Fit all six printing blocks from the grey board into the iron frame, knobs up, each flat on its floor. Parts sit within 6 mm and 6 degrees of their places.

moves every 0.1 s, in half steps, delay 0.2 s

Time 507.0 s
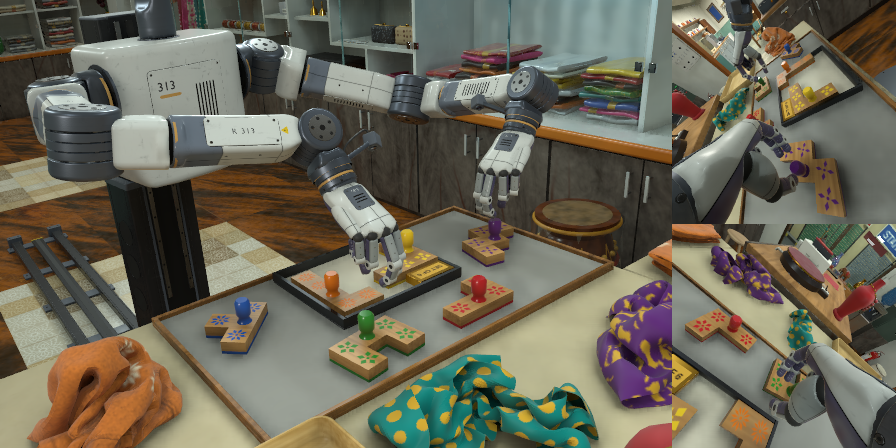C523 R508611465501600501558500418033t515523624i524570625m506571626r490540566l479539560e414550457 L567612527500600500567500575032t515477624i524429625m507429625r490460566l478461560e538577606

R481508442501568502500
R488502463501546502500
R492504482498526501500
R496502493498510501500
R499500498
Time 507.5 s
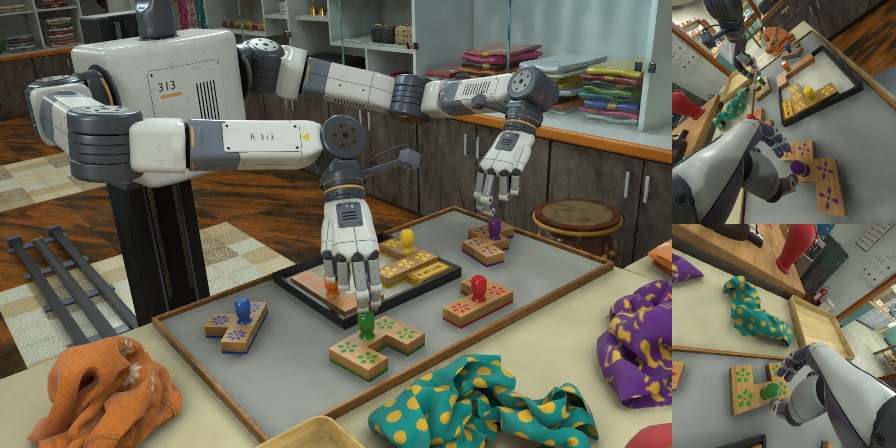C523 R503612451500600500505500400033t515523624i524570625m506571626r490540566l479539560e420552460 L567612527500600500566500575032t515477624i524429625m507429625r490460566l478461560e538577606

hold
hold
hold
R500514500
R500530500
R500550500
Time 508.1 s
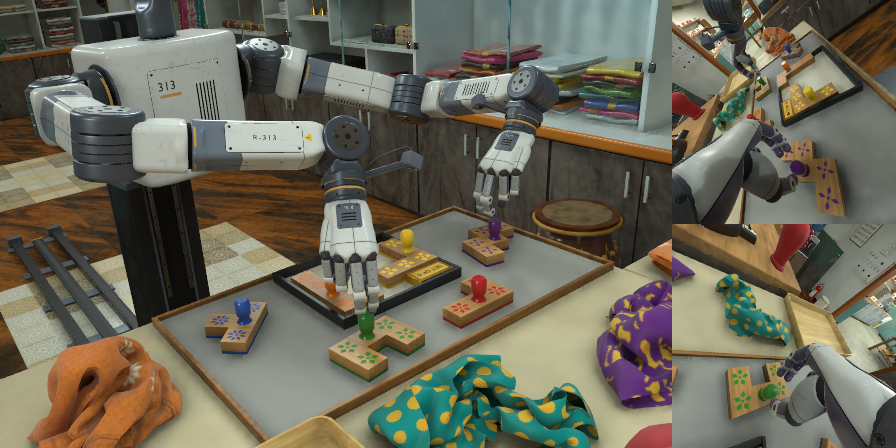C523 R503612450500600500503500400033t515523624i524570625m506571626r490540566l479539560e420552460 L567612527500600500566500575032t515477624i524429625m507429625r490460566l478461560e538577606

R500556500t500505500i500495500m500494500
R500548500e507520505
R500534500t500505500i500495500m500494500
R500516500t500504500i500495500m500494500
Rt500504500i500495500m500494500
